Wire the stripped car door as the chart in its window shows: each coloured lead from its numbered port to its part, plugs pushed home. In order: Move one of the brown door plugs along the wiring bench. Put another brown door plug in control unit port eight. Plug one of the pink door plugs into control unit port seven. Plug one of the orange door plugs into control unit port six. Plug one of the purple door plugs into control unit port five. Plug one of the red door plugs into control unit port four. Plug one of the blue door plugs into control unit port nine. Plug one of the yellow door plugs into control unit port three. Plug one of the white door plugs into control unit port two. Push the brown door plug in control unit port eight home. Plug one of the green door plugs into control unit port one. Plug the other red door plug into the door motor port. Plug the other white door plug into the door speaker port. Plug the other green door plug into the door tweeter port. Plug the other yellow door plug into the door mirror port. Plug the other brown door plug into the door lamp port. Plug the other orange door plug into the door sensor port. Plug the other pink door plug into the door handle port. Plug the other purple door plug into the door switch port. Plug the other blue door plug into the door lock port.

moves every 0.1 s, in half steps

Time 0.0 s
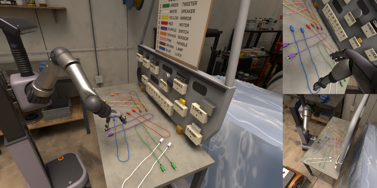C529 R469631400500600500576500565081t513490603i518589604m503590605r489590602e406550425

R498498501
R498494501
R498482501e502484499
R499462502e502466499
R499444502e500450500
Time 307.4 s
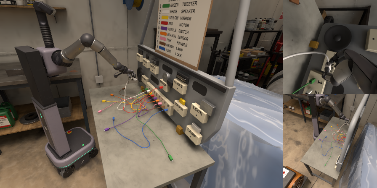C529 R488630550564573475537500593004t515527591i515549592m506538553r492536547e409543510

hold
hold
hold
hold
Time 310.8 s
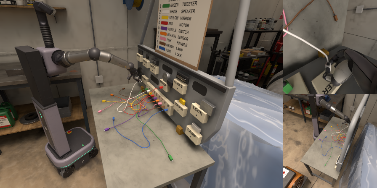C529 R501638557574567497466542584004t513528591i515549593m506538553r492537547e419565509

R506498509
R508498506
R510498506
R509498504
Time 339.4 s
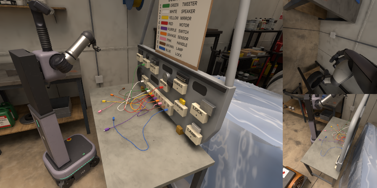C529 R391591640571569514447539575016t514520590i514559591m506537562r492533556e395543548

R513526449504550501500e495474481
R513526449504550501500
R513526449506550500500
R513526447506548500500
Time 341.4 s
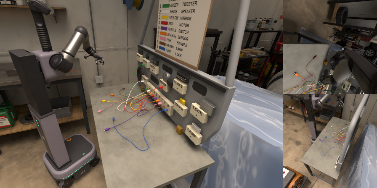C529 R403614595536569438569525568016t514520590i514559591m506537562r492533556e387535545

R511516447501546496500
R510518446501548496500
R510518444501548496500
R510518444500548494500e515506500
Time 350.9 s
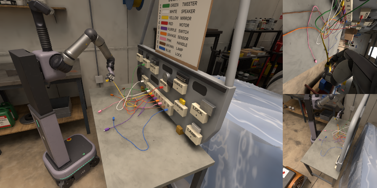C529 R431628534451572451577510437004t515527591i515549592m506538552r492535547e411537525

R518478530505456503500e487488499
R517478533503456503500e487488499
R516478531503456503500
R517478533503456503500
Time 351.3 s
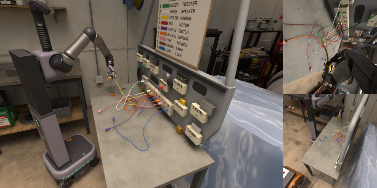C529 R435624539463572442590513459004t515527591i515549592m506538552r492535547e409535525

R518478530503456505500
R518478530502456506500
R516478531502456506500
R516478531501456504500
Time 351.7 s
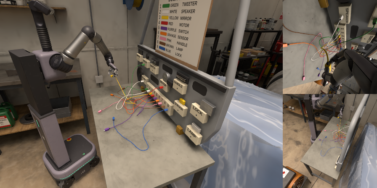C529 R439621544476572435597516483004t515527591i515549592m506538552r492535547e407533525

R516478531501456504500e496490486
R516478531501456504500
R516478531502456506500
R518480530502456506500
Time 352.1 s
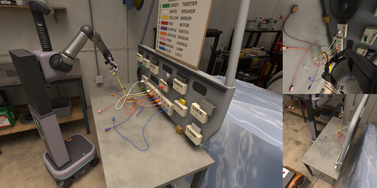C529 R443618549491572431598519508004t515527591i515549592m506538552r492535547e406531523

R516478531502456506500
R516478531499456504500
R516478529499456504500
R518478528499456504500
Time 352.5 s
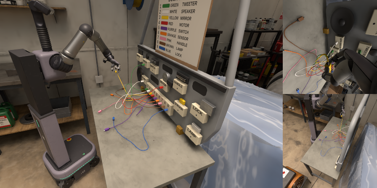C529 R447614554507572431592522533004t515527591i515549592m506538552r492535547e405529520

R518478528499456504500e508496475
R518478528499456504500e510498475
R516478529497456505500e512500474
R516478529497456505500
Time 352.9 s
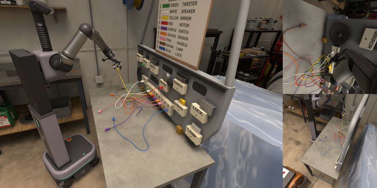C529 R451611558522571434580526554004t515527591i515549592m506538552r492535547e406529516

R516478529497456505500t502522485r500501499
R518478528497456505500
R518478528497456503500
R518478528497456503500
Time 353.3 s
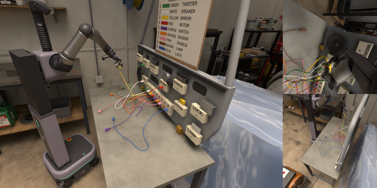C529 R455608563537571440563529572004t516527591i515549592m506538552r492536547e408529512

R518478528497456503500
R518478528497458503500
R517478526497458503500e520512472
R517478526497456503500e521514472
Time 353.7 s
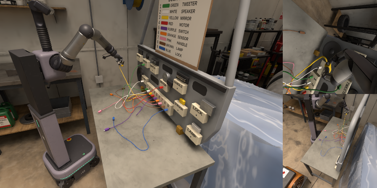C529 R459604568549570449543532585004t516527591i515549592m506538552r492536546e410529508

R517478526497456503500e521516472
R517478526494456502500e521516476
R517478526494456502500
R518478528494456502500
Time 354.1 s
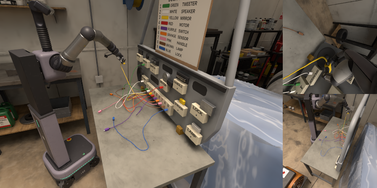C529 R462601573560570461519535592004t515527591i515549592m506538552r492536546e413532503

R519478526496456501500
R519478526496456501500
R519478526496456499500
R519478526494456500500
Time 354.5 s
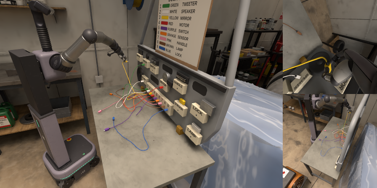C529 R466598578568569475495538593004t515527591i515549592m506538552r492536546e417536500

R520478528494458500500
R522478527494458500500
R529480530496458499500
R548484535496462499500
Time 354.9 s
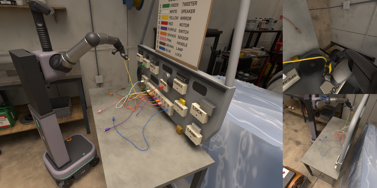C529 R471594583572569490473541587004t515527591i515549592m506538552r492536546e421540500

R567488540498466499500
R573498541498478499500
R565506535
R548510525
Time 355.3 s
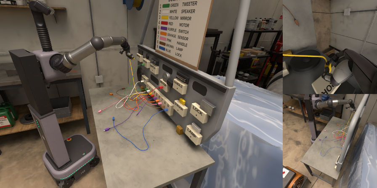C529 R483595589573569498463542583004t515527591i515549592m506538552r492536546e425547507

R533508516
hold
hold
hold
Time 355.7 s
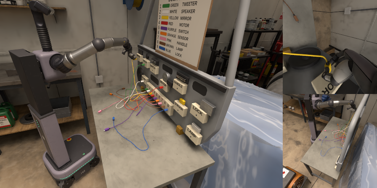C529 R486596591573568498463542583004t515527591i515549592m506538552r492536546e426550511

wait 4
R496496501
hold
hold
R501500502500498500500
R503502503500496500500
R505502505
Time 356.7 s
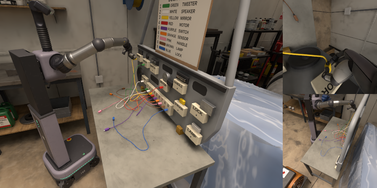C529 R487596591573568499462542582004t515527591i515549592m506538552r492536546e426551511

R505500505500496500500
R505498505
R505498505
R505494505
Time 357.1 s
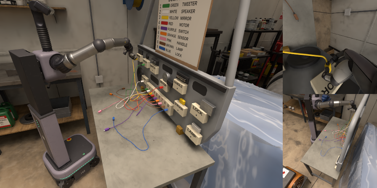C529 R488596592573568500461542582004t515527591i515549592m506538552r492536546e426552513

R506492507
hold
Rt500522485i505479482
hold
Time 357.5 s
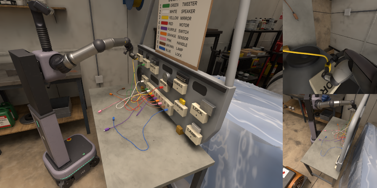C529 R489595592573568500460542582004t516527591i515548592m506538552r492536546e426553514

hold
hold
hold
R505498505
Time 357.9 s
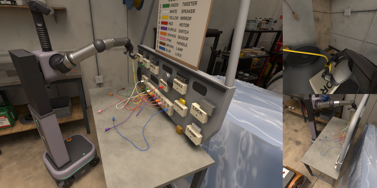C529 R489595592573568500460542582004t516527591i516549592m506538552r492536546e426553514

R512498505
R516498506
R520500507
R525500508
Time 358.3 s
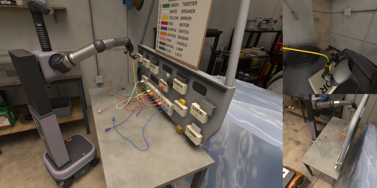C529 R489595593573569500460542582004t516527591i516548591m506538552r492536546e426554516

R529502507
Rt502523485i504479485
R526504505
hold
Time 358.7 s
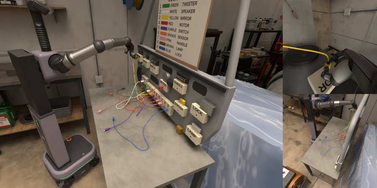C529 R490594593573568501460542582004t518527590i516549591m506538552r492536546e426555517

hold
hold
R525510502
R530514503
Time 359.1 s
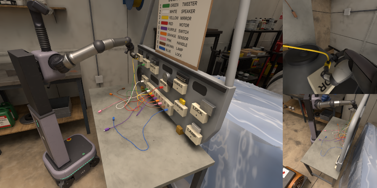C529 R491594593573568501460542582004t519527590i516549592m506538552r492536546e426555518

hold
hold
hold
hold
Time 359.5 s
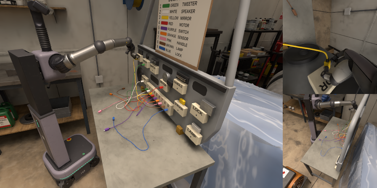C529 R492595594573568501460542582004t519527590i516549592m506538552r492536546e426556519

R506502500t500521488i504481486
R498496501t499510496i501490495
R492490502t500499500i500500501
R484482502t500498500i500502500
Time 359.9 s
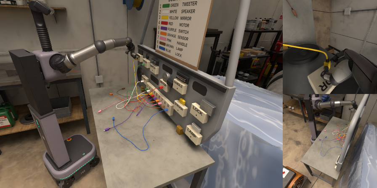C529 R492595594573568500460542582005t519526591i515549592m506538552r492536546e426555518

R467466499t500497500i500503500
R447452493t500496500i500504499e493464467
R431446483t498493500i499509499m500499503r500499503
R430450477t497496500m500499505r500499504
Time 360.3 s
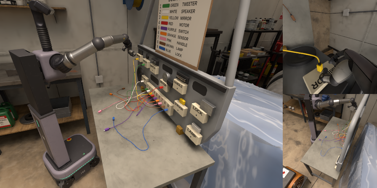C529 R484588593573568500461542582014t518520591i515556591m506537554r492536548e425549513

R441464478t496498500i499505500r500499504
R456476483m499500505r500499505
R473486491m499500505r500499504
Rr500499504
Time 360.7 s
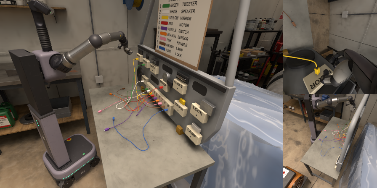C529 R477584590573568500461542582016t514520591i514559592m505537561r492534554e423544507

hold
Rm500500501
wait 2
Re506510498
Re514522496
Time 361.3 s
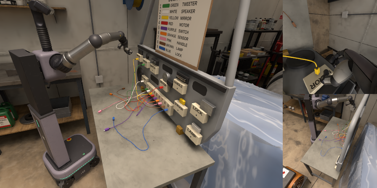C529 R477584590573568500461542582016t514520591i514559592m505537562r492534555e423544506

Re521534494
Re523538494
Re524540496
Re522542498
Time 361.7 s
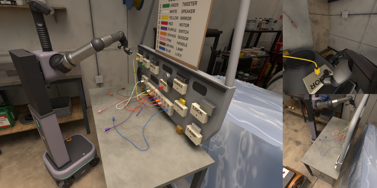C529 R477584590573568500460542582016t514520591i514559592m505537562r492534555e427550505

Re518538499
hold
hold
hold
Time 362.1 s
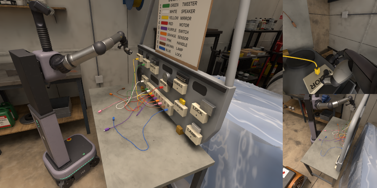C529 R477584590573568500461542582016t514520591i514559592m505537562r492534555e429555505

hold
R468510490502498499500
R442526478505496503500
R421550469512492505500
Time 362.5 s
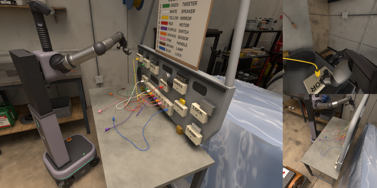C529 R474585589573568501460541582016t514520591i514559592m505537562r492534555e429555502

R419570466517488508500
R420590470521484509500e514556413
R422602471523482510500
R423606473524482512500
